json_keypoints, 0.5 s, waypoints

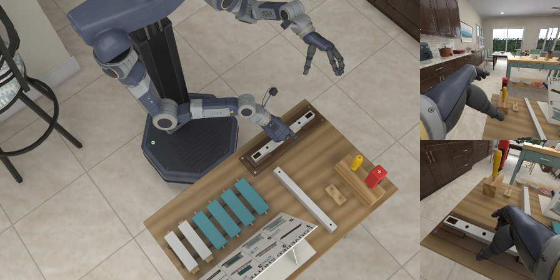R 498 194 75, 0 46 -89, 100 4 2, 70, tips 15 -12 123, 15 104 124, 6 44 75, -10 40 67, -21 39 60. L 499 323 362, 63 -46 -63, -77 -45 -44, 96, tips 15 12 123, 21 -106 124, 4 -106 125, -13 -107 122, -28 -104 102. Base. Camera 1029 -437 1779, -37 20 -91, 62 78 -8
{"right": {"points": [498.4, 138.8, 181.4, 453.1, 192.3, 74.0, 543.5, 195.5, 75.6], "thumb": [14.8, -11.9, 122.8], "index": [15.1, 103.5, 124.4], "middle": [6.0, 43.7, 74.7], "ring": [-9.8, 39.9, 66.8], "little": [-21.4, 38.7, 60.5]}, "left": {"points": [424.1, 378.1, 437.9, 454.4, 296.7, 336.8, 544.3, 349.2, 388.0], "thumb": [15.0, 12.0, 123.1], "index": [21.1, -105.7, 124.2], "middle": [4.0, -106.2, 125.3], "ring": [-12.5, -106.9, 121.6], "little": [-28.2, -104.4, 102.2]}, "base": [0.0, 0.0, 0.000]}

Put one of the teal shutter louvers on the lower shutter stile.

{"right": {"points": [498.4, 138.4, 189.8, 468.2, 179.7, 76.2, 534.5, 189.8, 82.2], "thumb": [14.8, 6.2, 124.5], "index": [15.1, 91.3, 125.2], "middle": [6.1, 43.6, 74.5], "ring": [-9.9, 40.1, 66.0], "little": [-21.3, 38.6, 59.6]}, "left": {"points": [424.1, 377.9, 438.0, 454.4, 296.5, 336.8, 544.3, 349.0, 388.0], "thumb": [15.0, 11.9, 123.1], "index": [21.1, -105.6, 124.2]}, "base": [-0.1, 0.0, 0.000]}
